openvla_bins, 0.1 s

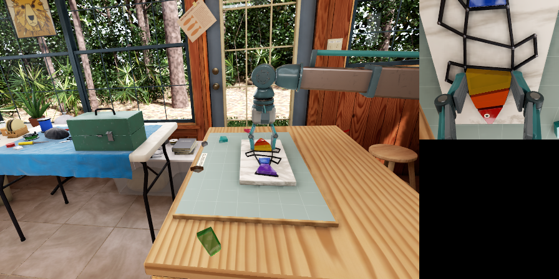R 179 19 762, 7 93 35, -99 2 14, 55. Base. Camera 346, -6 -93 -36

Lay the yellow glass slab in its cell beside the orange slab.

128 128 128 128 128 128 174 128 128 128
